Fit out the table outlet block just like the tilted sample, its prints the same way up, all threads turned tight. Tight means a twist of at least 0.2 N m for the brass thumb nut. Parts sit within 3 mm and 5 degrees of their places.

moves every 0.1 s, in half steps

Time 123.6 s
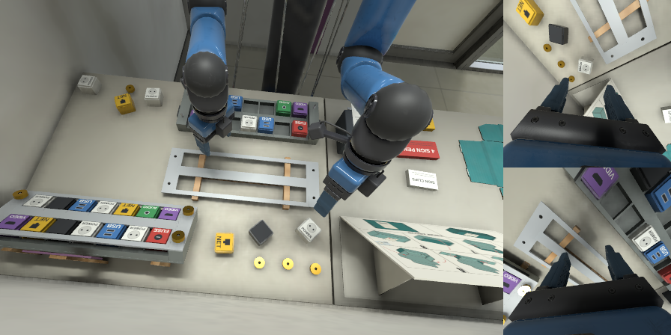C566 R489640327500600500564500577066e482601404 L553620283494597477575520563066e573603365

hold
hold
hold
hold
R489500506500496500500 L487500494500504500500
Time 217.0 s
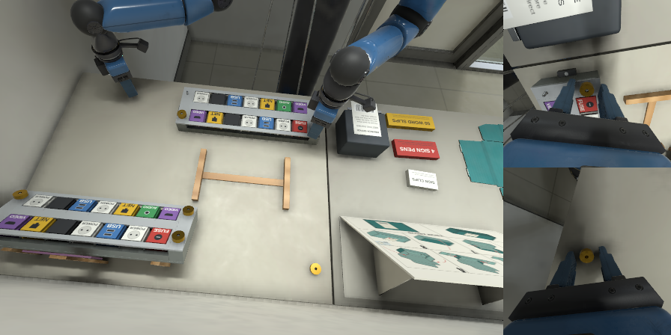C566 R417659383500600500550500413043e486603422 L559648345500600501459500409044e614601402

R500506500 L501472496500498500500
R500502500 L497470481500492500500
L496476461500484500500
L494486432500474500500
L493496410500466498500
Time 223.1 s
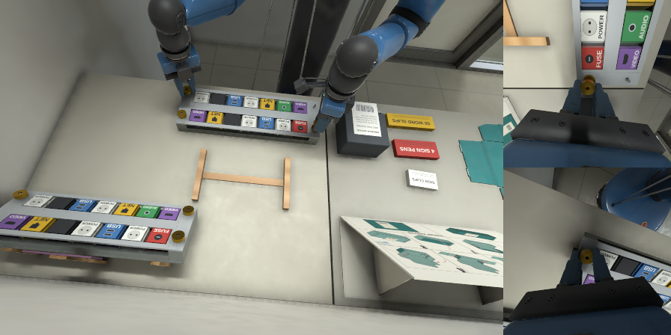C566 R465646373500600500590500543023e505604440 L560642348500600500519500598025e615601403

L507506600500436500500
L507512576502450500500
L505518549502468500500
L502516527502482500500
hold
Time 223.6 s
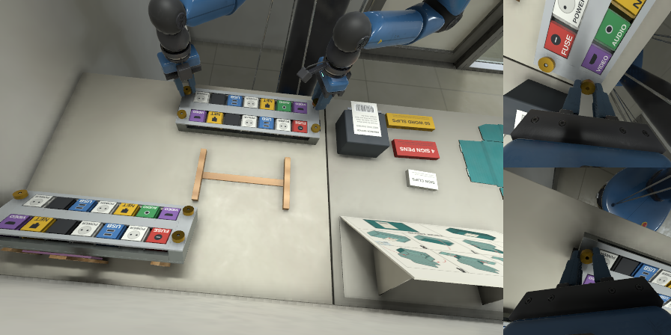C566 R465646373500600500590500543023e505604440 L562645365500600500479500598025e631596404

L500502502
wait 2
L500500500
L500502500
L500504500
L500508500
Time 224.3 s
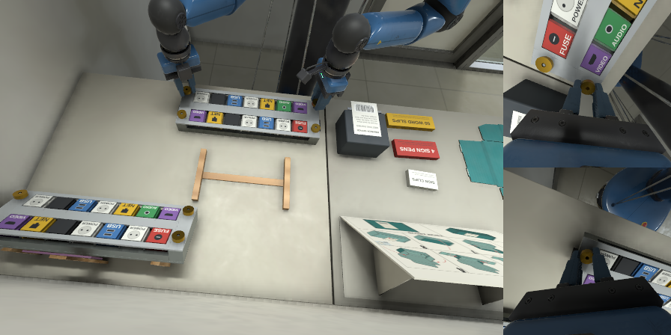C566 R465646373500600500590500543023e505604440 L562646366500600501479499598025e631596404

hold
L500502500
hold
hold
R500500500
R500504500 L500504500
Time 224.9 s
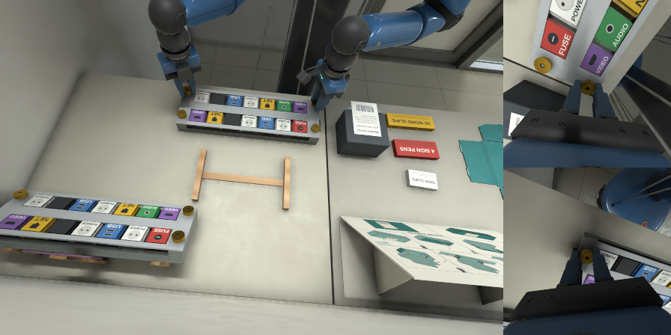C566 R465646373500600500590500543023e505604440 L562647366500600501479499598025e631596404

R500508500500508500500 L500508500500508500500
R500506500500546500500 L500506498500548500500
R500502500500588500500 L499502496500590500500
R500500500500606500500 L497500495500610502500
R500500500500608500500 L497500495500614502500
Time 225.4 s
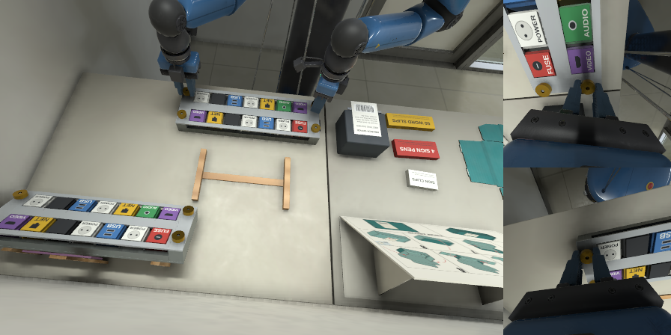C566 R465647373500600500598500479023e505604440 L562648365500600500546500589025e631596404

R500500498500610500500 L496500497500614500500
R502500498500610500500 L494500497500612500500
R502500498500610500500 L494500499500614500500
R500500498500610500500 L494500499500614502500
R502500498500610500500 L494500501502614500500
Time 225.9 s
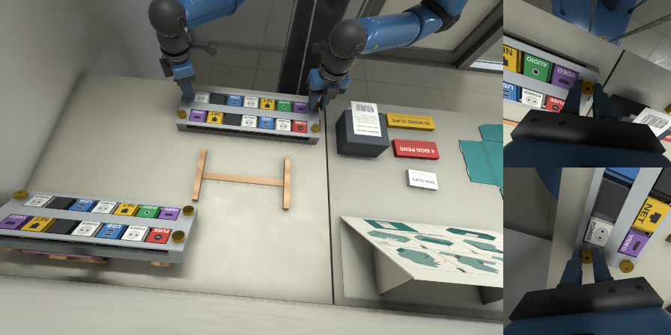C566 R465647373500600501530501405023e505604440 L560648364500600500600500501025e630597404

R502500498500610500500 L494500501500614500500
R500500498500610500500 L495500503500614500500
R500500498500610500500 L495500503500614500500
R500500498500610502500 L495500505502612500500
R500500498500610502500 L497500506502614500500
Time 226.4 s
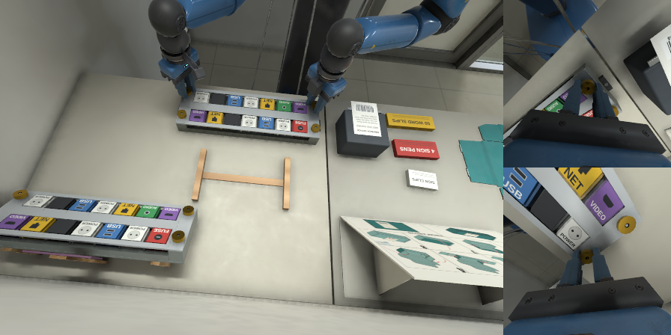C566 R465647373500600501440500420023e505604440 L559648365500600500557500418025e629597402

R500500498500610500500 L499500506500614500500
R500500498498610500500 L499500506500614500500
R500500498498610502500 L501500506502614500500
R500500498500604500511 L501500504500612500500
R500500498500578500500 L503500505500612500500
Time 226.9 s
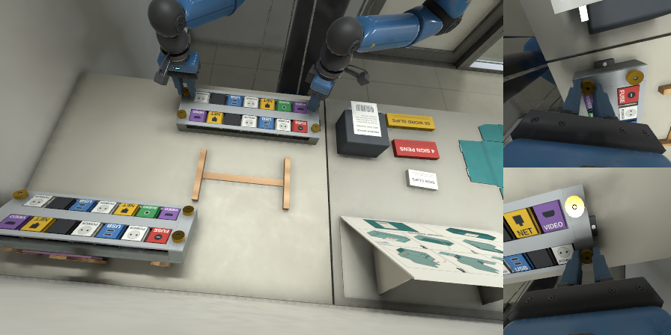C566 R465647373500600501401500510023e505604440 L559648366500600500454500411025e630597402

R500500498500538502500 L503500505500614500500
R500502498500472500500 L504500503500614500500
R500502500500412500500 L504500503500614500500
R500500500498388500500 L504500501500614500500
R500500500500384500500 L504500499500614500500
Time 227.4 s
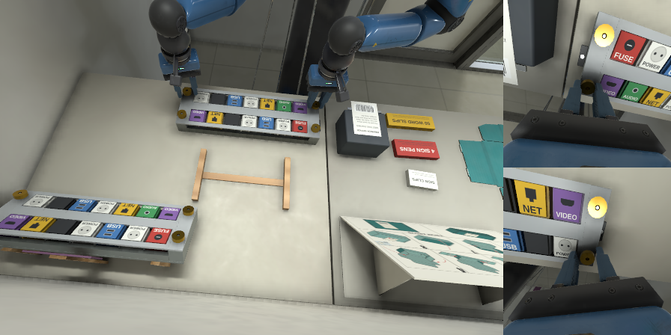C566 R465648373500600500404500473034e505604440 L560648367500600500400500499025e631596402

R500500500500384500500 L504500499500612500500
R500500500500384500500 L504500499500606500510
R500500500500382500500 L502500498500580500509
R500500500500382500500 L500500498500540500500
R500500500500384500500 L497498495500472500500
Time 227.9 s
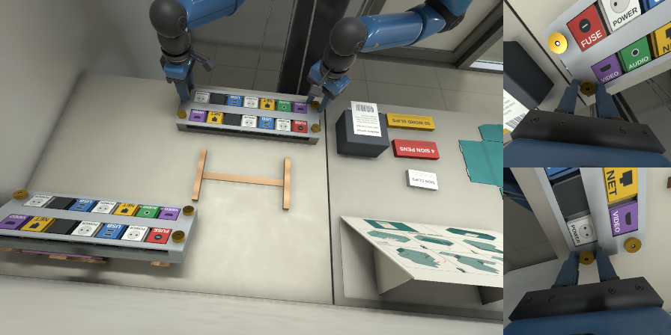C566 R465648373500600500493500400034e505604440 L561648366500600500427500569034e632596403

R500498500500384500500 L493498495500414500500
R500498500502382500500 L495498495500388500500
R500500500502382500500 L498500498500382500500
R500500500500384498500 L500500500500382500500
R500500500500384498500 L502500500500384500500
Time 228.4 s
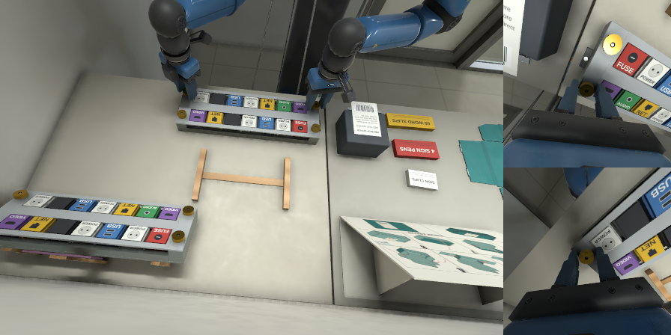C566 R465648373500600500580500441034e505604440 L560648365500600500402500481034e630596403

R500500500500382500500 L500498500500384500500
R500500502500382500500 L500498500500382500500
R500500502500384500500 L500500500500382500500
R500500500500384500500 L500500500500384500500
R500500500500382500500 L500500500502384500500
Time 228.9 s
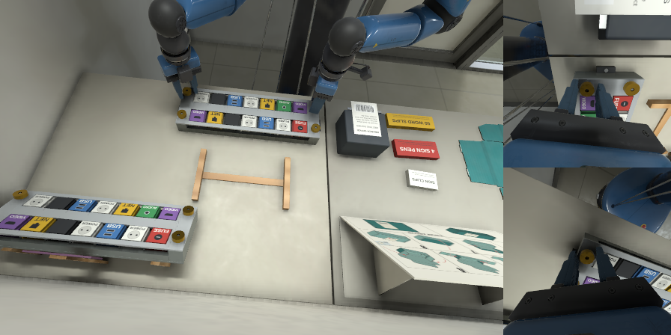C566 R465648373500600500583500556034e505604440 L560648365500600500485500401034e631596403

R500500500500382500500 L500500500502384500500
R500500500500384500500 L500500502500382500500
R500498500500384500500 L500500502500382500500
R500498500500382500500 L500500500500384500500
R500500500500388500479 L500500500500384500500
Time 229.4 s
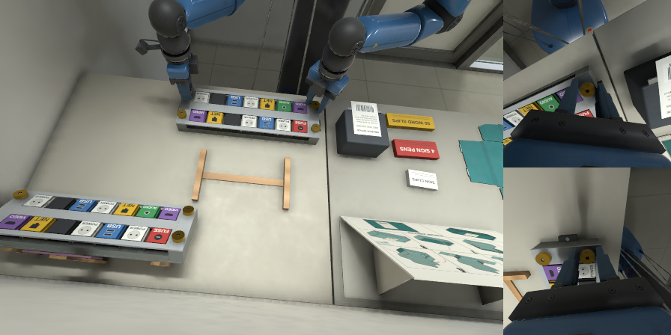C566 R465648373500600500486500599034e505604440 L560648365500600500582500443034e631596403

R500500500500418500500 L500498500502382500500
R500500500500460500500 L500498500502382500500
R500500500500528500500 L500500500500384500500
R500500500500588500500 L500500500500384500500
R500500498498612500500 L500500500500384500500
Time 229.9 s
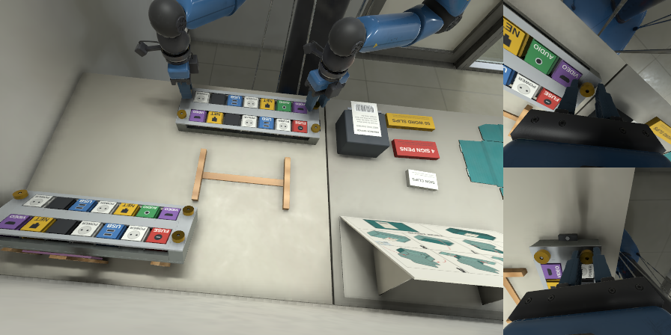C566 R465648373500600501502499600024e505604440 L560648365500600500587500550034e630596403

R500500498500616500500 L500500500500384500500
R500500498500616500500 L500500500500382500500
R500500498500618502500 L500500500500388500479
R500500498500618502500 L500500498500420500500
R500500498498618500500 L500500498500452500500
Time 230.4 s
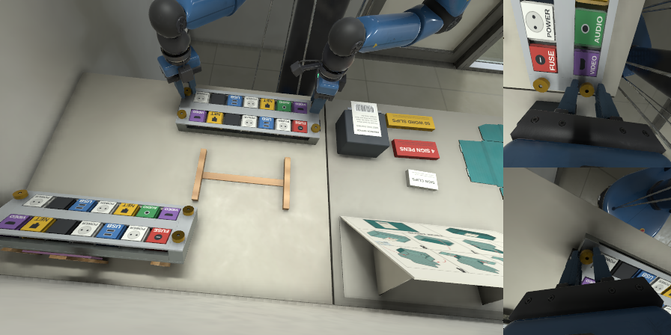C566 R465648373500600501591500542024e505604440 L560648365500600500512500599030e630596403

R500500498498616500500 L500500500500478500500
R500500498500616500500
R500500498500618500500
R500500498500618500500
R500500498500616500500
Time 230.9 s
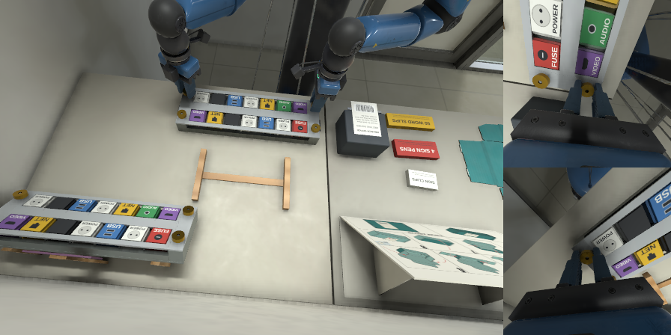C566 R465648373500600500584500446024e505604440 L560648365500600500507500600023e630596403

R500500498500616502500
R500500498500618502500
R500500498500618500500
R500500498500616500500
R500500498500616500500
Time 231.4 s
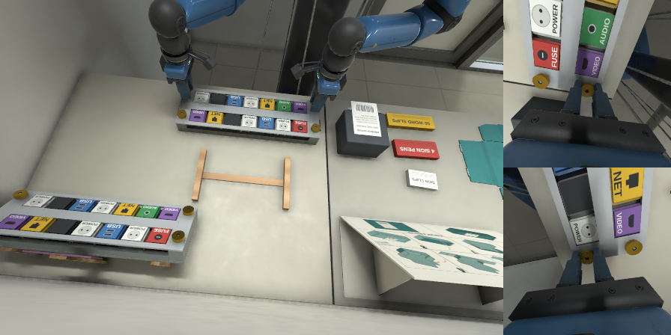C566 R465648373500600501477501403024e505604440 L560648365500600500507500600023e630596403

R500500498500618500500
R500500498498618500500
R500500498500616502500
R500500498500616502500
R500500498498618500500
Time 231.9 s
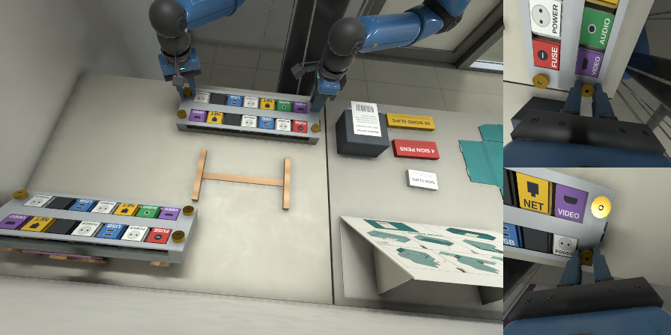C566 R465648373500600500402500478024e505604440 L560648365500600500507500600023e630596403

R500500498498612500510
R500500500500582500500
R500500500500548500500
R502500500500522500500
hold
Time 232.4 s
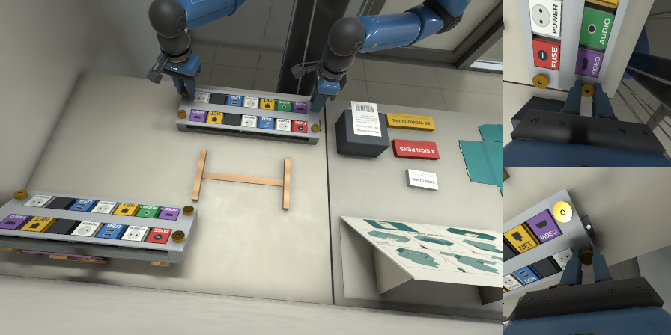C566 R465648373500600500405500532023e505604440 L560648365500600500507500600023e630596403

hold
hold
hold
hold
R498500500500450500500 L500500500500544500500
R498498500500400500500 L500500500500590500500
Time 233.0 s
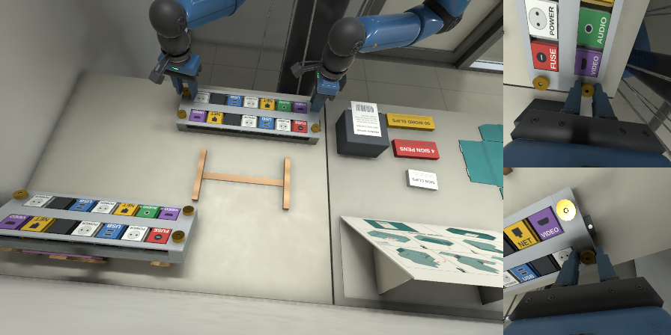C566 R465648373500600500404500527034e505604440 L560648365500600500511500599023e630596403

R500498500500386500500 L500500500500606500500
R500500500500384500500 L500500500500608500500
R500500500500382500500 L500500500500608500500
R500500500500382500500 L500500500500608500500
R500500500500384500500 L500500500500608500500
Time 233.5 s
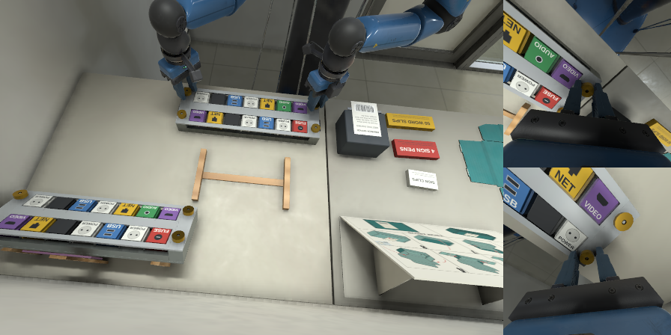C566 R465648373500600500441500419034e505604440 L560648366500600500594500534023e631596403

R500500500500384500500 L500500500500608500500
R500500500500384500500 L500500500500608500500
R500500500500382500500 L500500500500610500500
R500500500500382500500 L498500500500608500500
R500500500502384500500 L498500500500608500500
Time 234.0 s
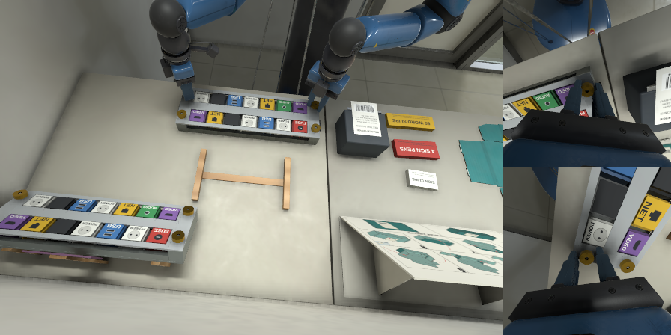C566 R465648373500600500547500412034e506604440 L560648365500600500577500436023e630596403

R500500500502384500500 L498500500500608500500
R500500500500382500500 L498500500500608500500
R498500500500382498500 L498500500500610500500
R498498500500384500500 L498500500500608500500
R500498500500384500500 L498500500500608500500
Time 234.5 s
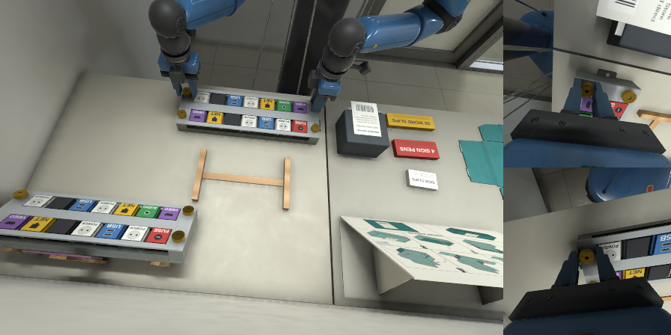C566 R465648373500600500600500504034e505604440 L561648365500600500484500401023e630596403

R500500500500382500500 L498500500500608502500
R500500500500384500500 L498500502500608502500
R500500500500384500500 L498500502500608500500
R500500500500382500500 L498500502500608500500
R500500502500382500500 L498500502500608500500
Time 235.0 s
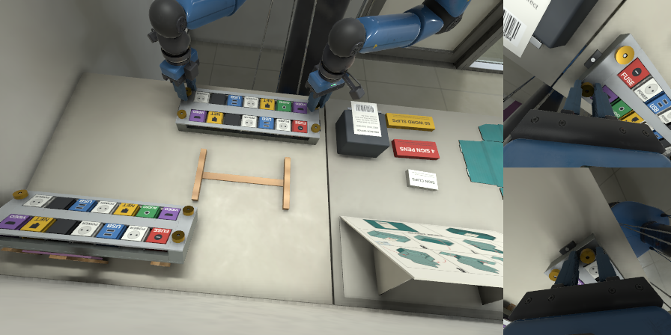C566 R465648373500600500540500592034e505604440 L560648365500600500407500463023e630596403

R500500502500384500500 L500500502500608500500
R500500502500390500479 L500500502500608500500
R498500500500418500500 L500500502500608500500
R500500500500460500500 L500500502500604500511
R500500500500528500500 L500500502500578500500
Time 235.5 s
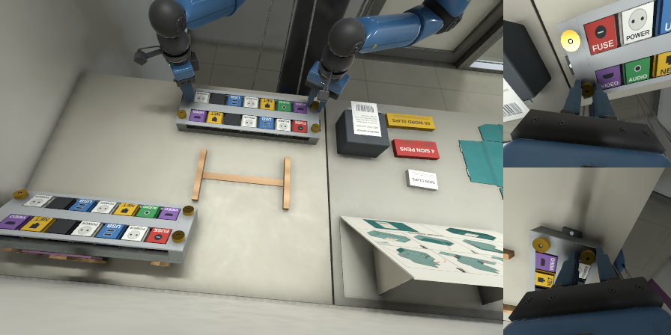C566 R465648373500600500460500592030e505604440 L560648365500600500420500559023e630596403

R500500500500588500500 L500500502500538500500
R500498498500612500500 L500500502500472500500
R500498498500618500500 L500500502500414500500
R500498498500618502500 L500498500500388500500
R500498498500618502500 L500498498500382500500
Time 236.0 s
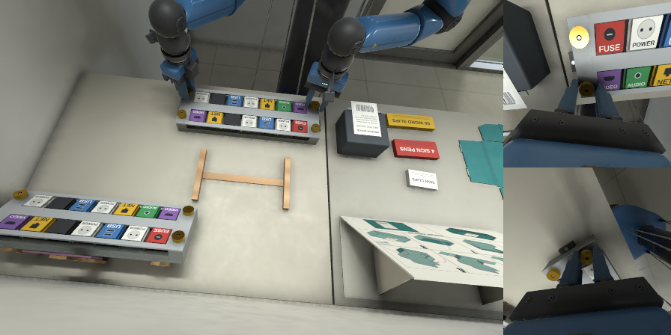C566 R465648373500600500554500584023e505604440 L560648366500600500404500526034e630596403

R500498500500618500500 L500500498500382500500
R500498500500616500500 L502500500500382500500
R500498500500616502500 L502500500500382500500
R500498498500618502500 L500500500500384500500
R500498498500618500500 L500500500500384500500
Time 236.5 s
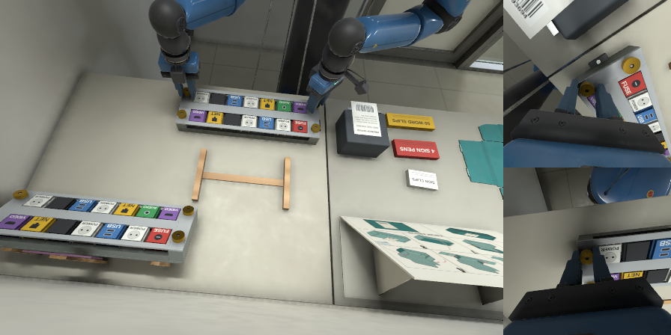C566 R465648373500600501599500488023e505604440 L560648365500600500434500425034e630596403

R500498498500616500500 L500500500500384500500
R500498498500618502500 L500500500500382500500
R500498498500618502500 L500500500500382500500
R502498498500616500500 L500500500500384500500
R502498498500616500500 L500500500500384500500
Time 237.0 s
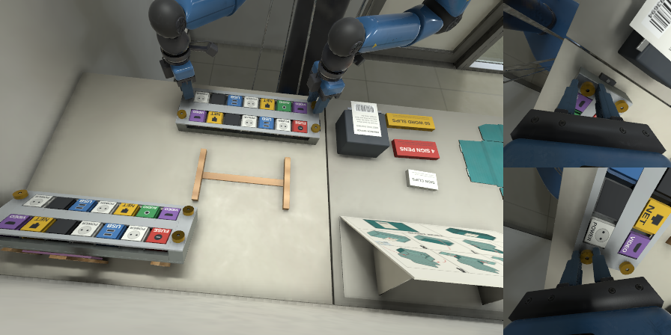C566 R465648373500600500532500405023e505604440 L560648366500600500539500408034e630596403

R502498498500618500500 L502500498500382500500
R502498498500618500500 L502500498500382500500
R502498498500616502500 L500500500500384500500
R500498498500616502500 L500500500500384502500
R500498498500618500500 L502500500500382502500
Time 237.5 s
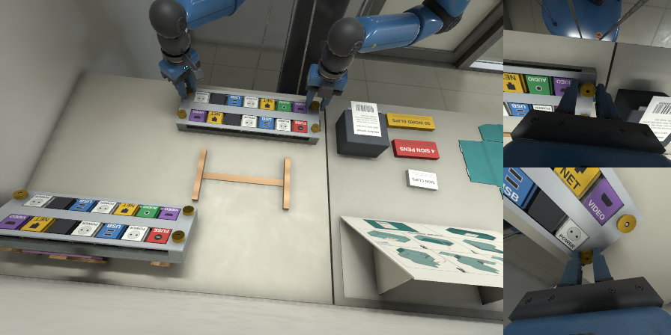C566 R465648373500600501429500429023e505604440 L560648365500600500600500495034e630596403

R500500498500618500500 L502500500502382500500
R500500498500616500500 L500500500502384500500
R500500498500610500511 L498500498500384500500
R500498498500582500500 L500500498500384500500
R500498498500540502500 L500500500500388500479
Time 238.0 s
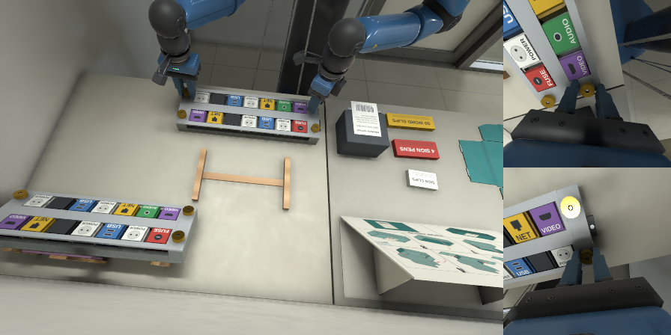C566 R465648373500600501401500517023e505604440 L560648365500600500558500582034e630596403

R500498498500472502500 L500498500500418500500
R502500500500414500500 L500498500500460500500
R500500500500388498500 L500500500500528500500
R500500500500384498500 L500500500500588500500
R500500500500382500500 L500500500500612500500
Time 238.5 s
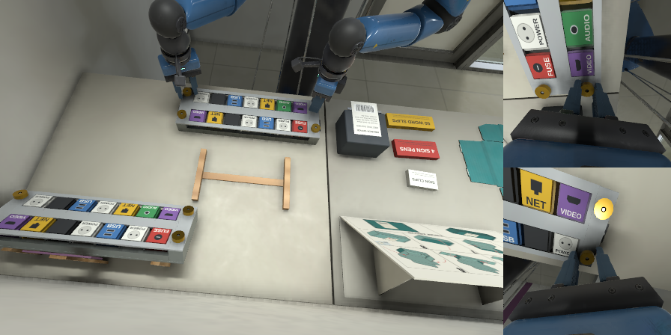C566 R465648373500600500407500462034e505604440 L560648365500600500533500594024e630596403

R500500500500382500500 L500500500500616500500
R500500500500384500500 L500500500500618500500
R500500500500384500500 L500500500500618500500
R500500500500384500500 L500500500500618500500
R500500500500382500500 L500500500500618500500
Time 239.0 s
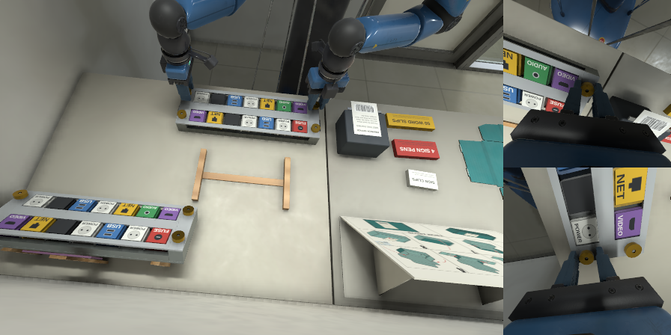C566 R465648373500600500493500400034e505604440 L560648365500600500599500512024e630596403

R500500500500382500500 L500500500500616500500
R500500500500384500500 L500500500500616502500
R500498500500384500500 L500500500500616502500
R500498500502384500500 L500500500500618500500
R500500500502384500500 L500500500500618500500
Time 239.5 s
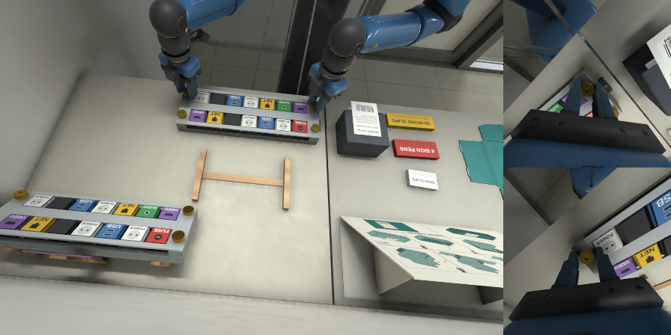C566 R465648373500600500587500450034e505604440 L560648365500600500555500416024e630596403

R500500500500382500500 L500500500500616500500
R500500500500382500500 L500500500500616500500
R500500500500384500500 L500500500500618500500
R500500500500382500500 L500500500500618500500
R500500500500382500500 L500500500500616500500
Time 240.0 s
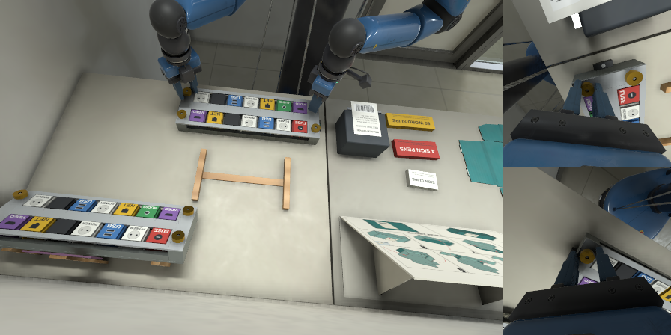C566 R465648373500600500576500565034e505604440 L560648365500600500439500421024e630596403

R500500500500384500500 L500500500500616500500
R500500500500384500500 L500500500500618500500
R500498500500384500500 L500500500500618502500
R500498500500388500479 L500500500500616502500
R500500500500418500500 L500500500500616500500
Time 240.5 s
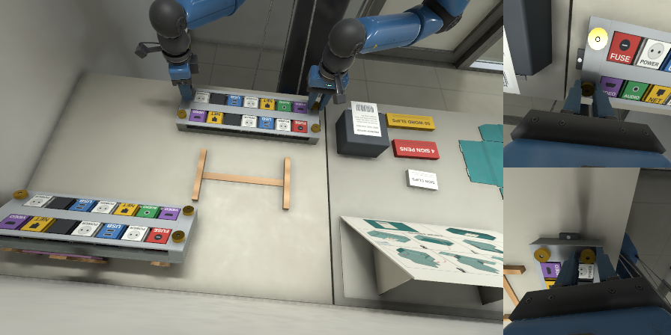C566 R465648373500600500476500597034e505604440 L560648365500600500402500520024e630596403

R500500500500452500500 L500500500500612500510
R500500500500478500500 L500500500500582500500
L500500500500548500500
L500500500500522500500
hold
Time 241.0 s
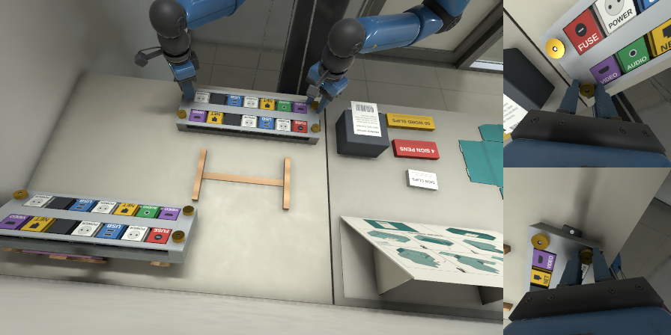C566 R465648373500600500455500589023e505604440 L560648365500600500434500575034e630596403

hold
L500500500500500502500
hold
L500500500500500500500
hold
hold
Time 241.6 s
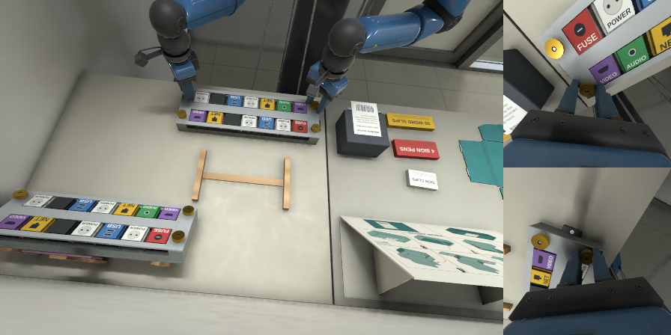C566 R465648373500600500455500589023e505604440 L560648366500600500434500576034e631596403

R500500498500550500500 L500500500500450500500
R500500498500600500500 L500500500500400500500
R500500498500618500500 L500500498500386500500
R500500498500620500500 L500500498500384500500
R500500498500620500500 L500500500500382500500
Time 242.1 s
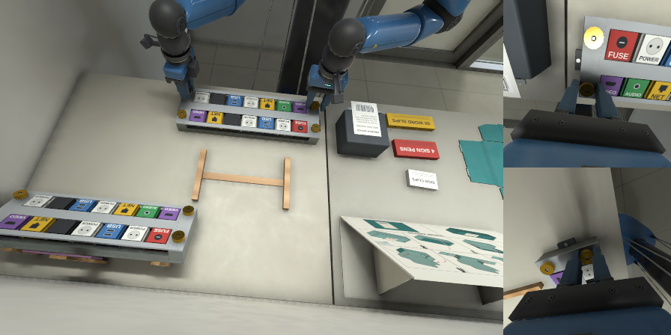C566 R465648373500600500534500594023e505604440 L560648365500600500400500504034e631596403

R500500498500618500500 L500498500500384500500
R500500498500618502500 L500498500502384500500
R500500498500618502500 L500500500502382500500
R500500498500616500500 L500500500500382500500
R500500500500616500500 L500500500500384500500
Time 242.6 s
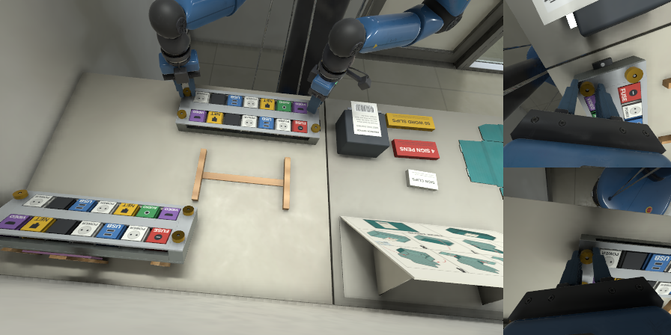C566 R465648373500600500599500510023e505604440 L560648365500600500453500412034e631596403

R500500500500618500500 L500500500500384500500
R500500500500618500500 L500500498500382500500
R500500498500616502500 L500500500502384500500
R502500498500616502500 L500500500502384500500
R502500498500618500500 L500500500500382500500
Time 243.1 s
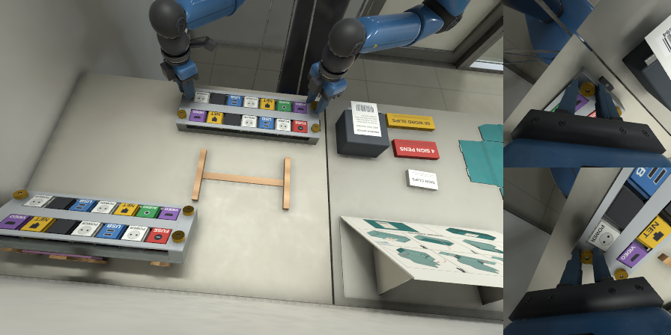C566 R464648373500600500553500415023e505604440 L560648366500600500558500419034e630596403

R502500498500618500500 L500500500500382500500
R502500498500616500500 L502500500502384500500
R502500498500616500500 L502500498502384500500
R502500498500618500500 L500500498500382500500
R502500498500618500500 L500500500500384500500
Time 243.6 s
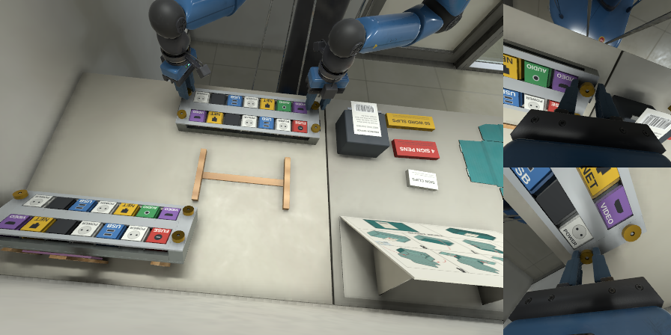C566 R464648373500600500446500416023e505604440 L560648365500600500598500518034e630596403

R500500498500616500500 L500500500500384500500
R500500498500616502500 L500498500500382500500
R500500498500616502500 L500498500500384500500
R500500498500612500511 L500500498500390500479
R500500498500582500500 L500500498500418500500
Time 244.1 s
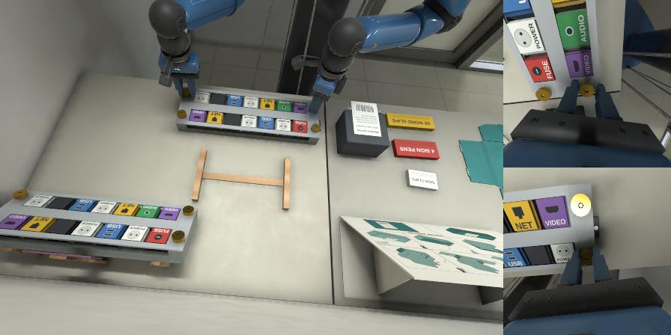C566 R465648373500600501400500510023e505604440 L560648365500600500529500596034e631596403

R500500498500540502500 L500500500500460500500
R500500498500472502500 L500500500500528500500
R500500498500412500500 L500500500500588500500
R500500498500388500500 L500500500500612500500
R500498500500384500500 L500500500500616500500
